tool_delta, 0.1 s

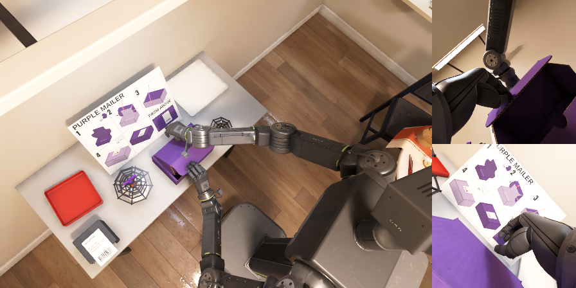R -29 1050 410, -14 99 8, -81 -16 56, 16, tips 13 25 105, 18 53 105, 3 54 105, -11 54 102, -23 56 92. L 63 1034 288, -58 24 78, -5 94 -33, 0, tips 11 -41 102, 18 -43 106, 4 -45 106, -10 -42 102, -23 -44 92. Base. Camera 1194, 14 93 34, 99 -15 0

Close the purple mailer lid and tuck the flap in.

R522493514502499498499t500500500r500500500l500500500 L500500501t502498499i498505498m500503499r500500500l500499500 B500500500
